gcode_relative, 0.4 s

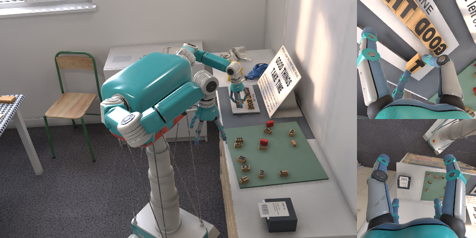R 446 -183 439, -1 0 -100, 0 100 0, 126, tips 0 -73 123, 72 0 123, 0 72 123, -72 0 123. L 177 582 61, 18 6 -98, 80 57 19, 35, tips 0 24 123, 89 0 114, 0 -24 123, -90 0 114. Base. Camera 1056 -1094 1288, -52 63 -58, 81 59 -8

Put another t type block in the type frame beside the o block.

T2 G91 G1 X0.4 Y-1.3 Z-5.3 A0.3 B0.4 C0.1 S19.9
